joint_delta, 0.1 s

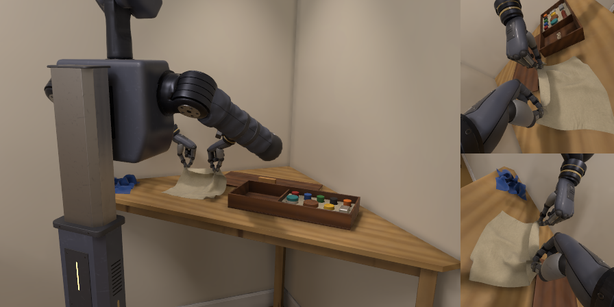R joints 52 27 -57 81 76 -65 -37, 565 -55 93, 0 0 -100, 25 97 0, 0, tips 15 40 123, 17 55 124, 7 45 63, -10 43 56, -22 42 51. L joints 44 26 -45 83 67 -71 -34, 571 85 93, 0 0 -100, -36 93 0, 0, tips 15 -40 123, 17 -54 124, 6 -45 63, -10 -43 56, -22 -42 51. Torso joints 747. Base. Camera -895 -743 550, 89 38 -24, 40 -92 1

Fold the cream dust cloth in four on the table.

R504495501488503499494500t503517493i503484492m500500500r500500500l500500500 L505496500490502500495501t502483493i502516493m500500500r500500500l501501501 B500500500
